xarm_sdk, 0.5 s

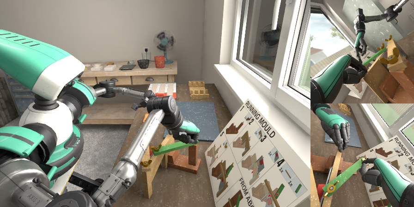R 518 -43 998, -3 0 -100, 78 63 -3, 0, tips 33 78 94, 28 109 122, 5 40 64, -10 37 59, -22 38 55. L 495 102 976, 32 -57 -76, -29 70 -65, 0, tips 17 -53 120, 25 -57 127, 7 -53 126, -10 -41 63, -21 -40 56. Base. Camera 437 -600 1413, 0 92 -40, 100 -2 -6
right.set_servo_cartesian([517.7, -43.5, 998.0, -178.3, -1.1, 128.7])
right.set_gripper_position(0)
right.move_thumb(33.0, 78.2, 94.4)
right.move_index(27.8, 109.4, 122.1)
right.move_middle(5.4, 40.4, 63.8)
right.move_ring(-9.8, 37.5, 59.0)
right.move_little(-22.0, 37.7, 54.8)
left.set_servo_cartesian([494.5, 101.6, 975.7, -139.1, 3.3, -155.0])
left.set_gripper_position(0)
left.move_thumb(17.1, -53.3, 120.3)
left.move_index(25.2, -56.5, 126.6)
left.move_middle(6.6, -52.5, 126.0)
left.move_ring(-9.6, -40.9, 62.9)
left.move_little(-21.4, -39.6, 56.4)
base.move(0.0, 0.0, 0.0)

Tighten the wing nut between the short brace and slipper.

right.set_servo_cartesian([535.1, -33.6, 1027.2, -178.2, -1.1, 129.0])
right.move_thumb(32.9, 78.4, 95.0)
right.move_index(28.7, 109.9, 121.2)
right.move_middle(5.4, 40.5, 63.7)
right.move_ring(-9.9, 37.7, 59.2)
right.move_little(-21.6, 37.9, 55.0)
left.set_servo_cartesian([494.6, 100.0, 964.9, -140.0, 2.9, -155.3])
left.move_thumb(16.1, -48.3, 122.3)
left.move_index(23.1, -47.4, 124.4)
left.move_middle(6.1, -46.2, 123.5)
left.move_ring(-9.6, -41.0, 63.1)
left.move_little(-20.9, -39.6, 55.7)
base.move(-0.1, 0.0, 0.0)
